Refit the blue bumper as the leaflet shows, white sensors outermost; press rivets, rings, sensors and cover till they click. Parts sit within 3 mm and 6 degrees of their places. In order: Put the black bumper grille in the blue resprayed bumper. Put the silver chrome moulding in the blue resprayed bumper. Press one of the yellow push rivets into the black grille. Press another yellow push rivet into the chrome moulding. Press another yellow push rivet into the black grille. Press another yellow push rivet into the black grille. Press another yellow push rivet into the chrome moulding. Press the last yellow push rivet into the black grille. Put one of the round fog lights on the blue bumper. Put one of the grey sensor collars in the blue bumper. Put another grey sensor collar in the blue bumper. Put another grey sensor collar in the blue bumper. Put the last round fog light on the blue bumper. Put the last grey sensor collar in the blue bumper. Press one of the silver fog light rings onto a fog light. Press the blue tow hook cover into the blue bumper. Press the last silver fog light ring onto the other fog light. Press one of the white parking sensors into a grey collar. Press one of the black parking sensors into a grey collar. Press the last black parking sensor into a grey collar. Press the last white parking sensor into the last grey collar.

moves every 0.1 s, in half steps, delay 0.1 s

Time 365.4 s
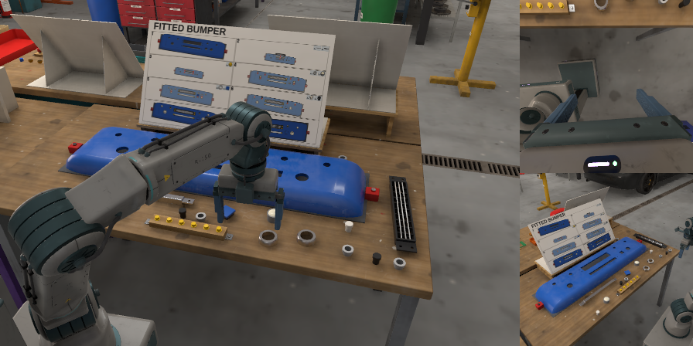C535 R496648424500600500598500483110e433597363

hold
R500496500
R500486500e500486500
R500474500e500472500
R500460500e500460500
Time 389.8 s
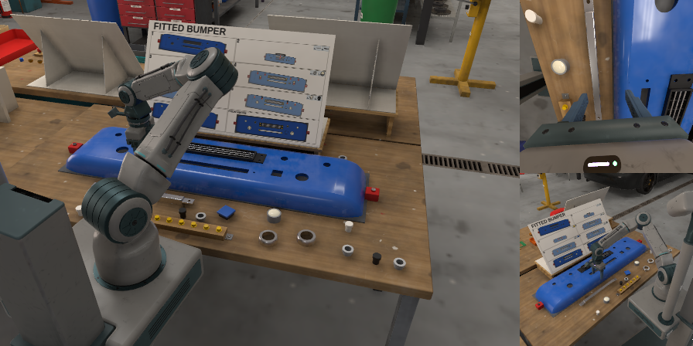C535 R410686547499600502521499598069e473594497

R505464498509510505500
R507458499510510506500e521480466
R511450497512510507500e525478459
R512444495514514508500e525472452
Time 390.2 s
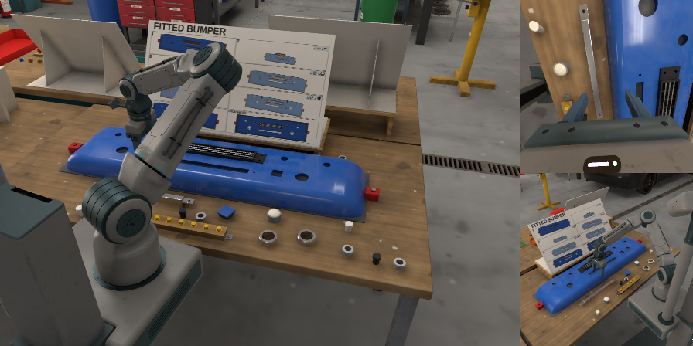C535 R411679547496600509528493596069e476590491

R512438491514516508500
R511434488516516509500
R513432485517516507500
R514432480518516505500e512460426
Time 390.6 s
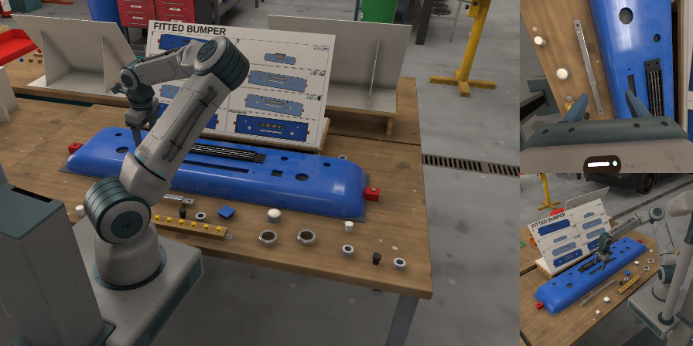C535 R414665545492597521539484591069e480582479

R510434474518516505500
R511438469518516505500
R508440465519516504500
R505446464519512499500e477448414
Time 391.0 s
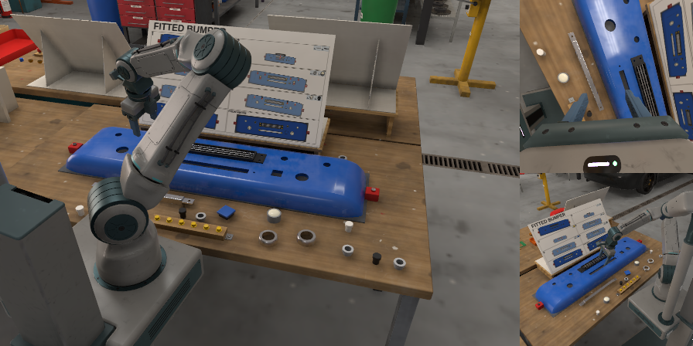C535 R416651539492593535550474582069e482573463

R500452463517506494500e460444413
R495456465517496487500e442442416
R490462469514484476500e423444424
R483472477511470465500e405444437
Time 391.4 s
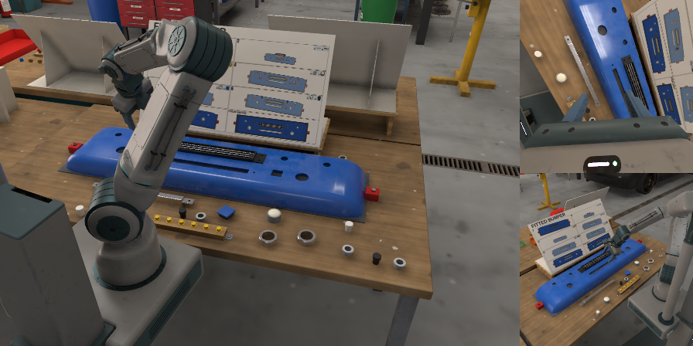C535 R416641531498588547549460577069e474562445

R476486486506458457500e390450454
R471498495501452453500e382456470
R468512500496448450500e379466487
R469524503491448451500e378476500
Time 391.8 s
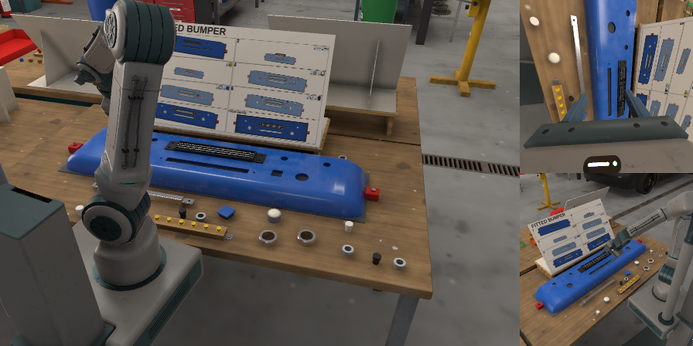C535 R412639529510585551515448584069e452552434

R469536506485452453500e380486513
R472546509481458460500e383494528
R473554512478470469500e391502539
R478556515479486481500e405510550
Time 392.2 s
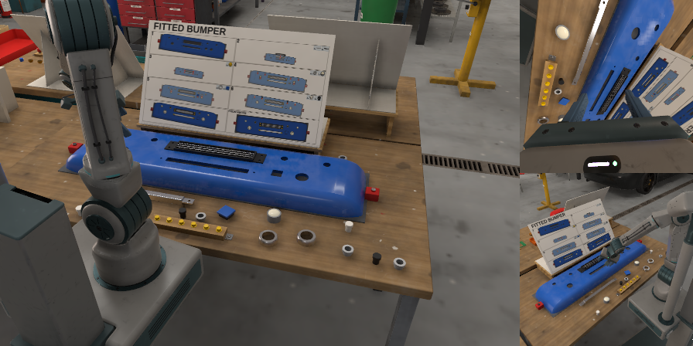C535 R404647530522586547465462586069e427548437

R483554518482502492500e425516556
R485550519483516502500e444518558
R482546520485524510500e458520559
R482542520487528515500e471520559
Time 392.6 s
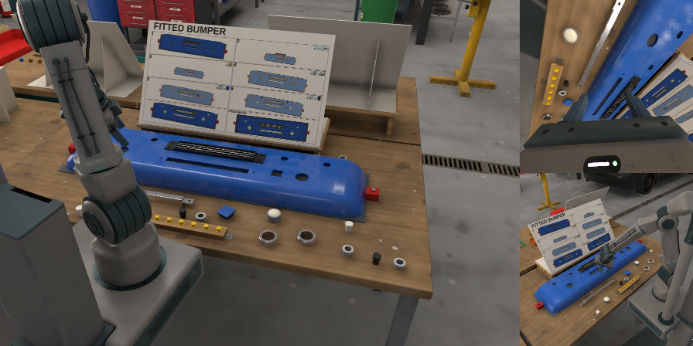C535 R400659534527590533468476592069e410551448

R480540519487530518500e481518558
R481540517487530518500e488520558
R481540517487530518500e495522557
R479538516487528518500e502522554
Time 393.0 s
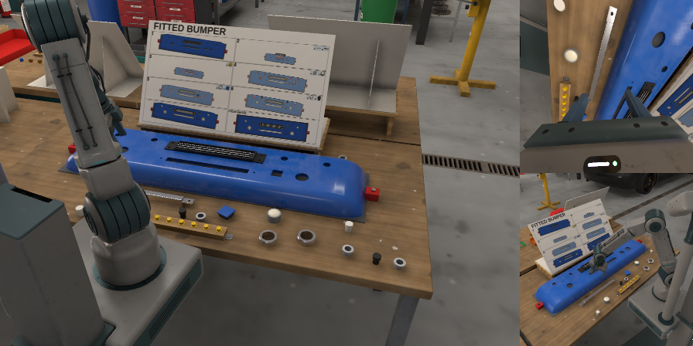C535 R396668538522596519491483598069e405555460

R479534516489526519500e504520550
R482530515489522519500e507518545
R483528513490520517500e511518541
R485524510491518516500e512516536
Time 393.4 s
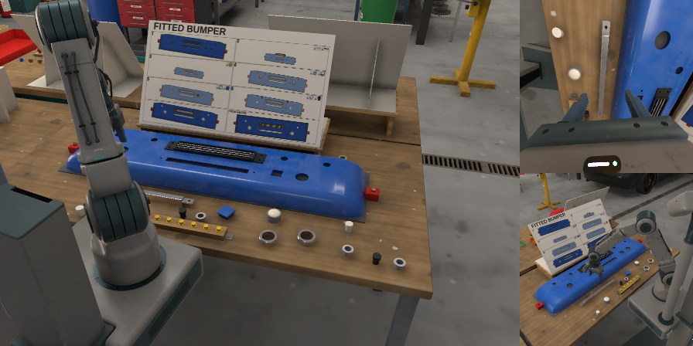C535 R392675541511599508511491599069e405559471

R485518510492516514500e513514530
R488514509493514512500e511512525
R492512507495512509500e510510519
R494508503496508507500
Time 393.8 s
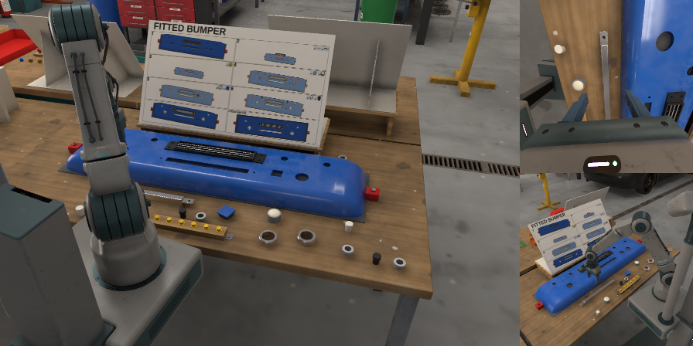C535 R389678543502600501523498597069e407563478

R496504502
R499502502499502502500
hold
R500500500
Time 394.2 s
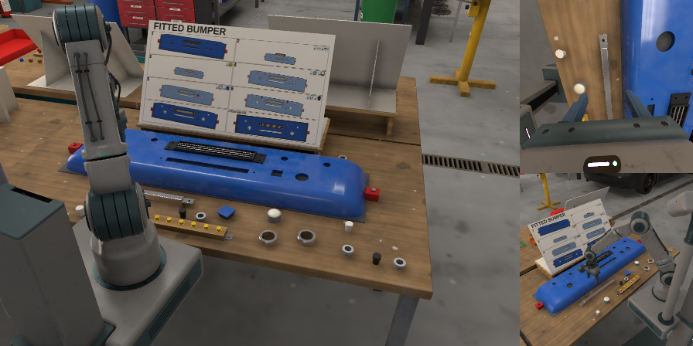C535 R388679544500600500525500597069e408564480

hold
R500500500500500500472
R503506499
R508518498
R519540495
